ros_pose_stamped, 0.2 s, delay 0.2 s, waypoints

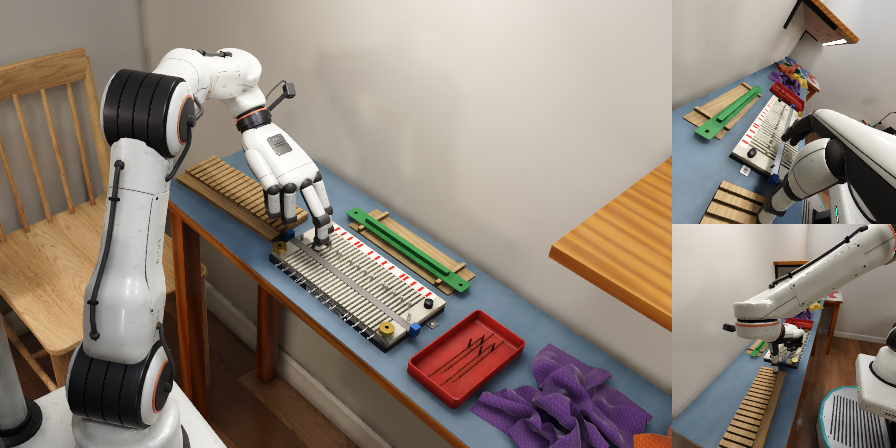R 509 199 60, 1 -13 -99, 5 -99 13, 125, tips 21 -7 177, 33 138 178, 9 142 178, -14 57 94, -30 55 84. Base. Camera -182 -648 936, 53 57 -62, 77 -63 8
pose: {position: {x: 0.5090, y: 0.1987, z: 0.0604}, orientation: {x: 0.998, y: 0.023, z: 0.001, w: 0.066}}
gripper: {position: 0.1253}
thumb: {thumb_x: 0.0212, thumb_y: -0.0068, thumb_z: 0.1767}
index: {index_x: 0.0334, index_y: 0.1377, index_z: 0.1784}
middle: {middle_x: 0.0087, middle_y: 0.1417, middle_z: 0.1778}
ring: {ring_x: -0.0139, ring_y: 0.0571, ring_z: 0.0940}
little: {little_x: -0.0301, little_y: 0.0551, little_z: 0.0841}
base: {forward: 0.0000, left: 0.0000, turn_left: 0.000}

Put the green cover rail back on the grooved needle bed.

pose: {position: {x: 0.5343, y: 0.1744, z: 0.0624}, orientation: {x: 0.988, y: 0.143, z: 0.007, w: 0.063}}
gripper: {position: 0.0996}
thumb: {thumb_x: 0.0216, thumb_y: 0.0032, thumb_z: 0.1765}
index: {index_x: 0.0334, index_y: 0.1197, index_z: 0.1782}
middle: {middle_x: 0.0087, middle_y: 0.1223, middle_z: 0.1778}
ring: {ring_x: -0.0140, ring_y: 0.0573, ring_z: 0.0937}
little: {little_x: -0.0299, little_y: 0.0553, little_z: 0.0837}
base: {forward: 0.0002, left: 0.0000, turn_left: 0.000}
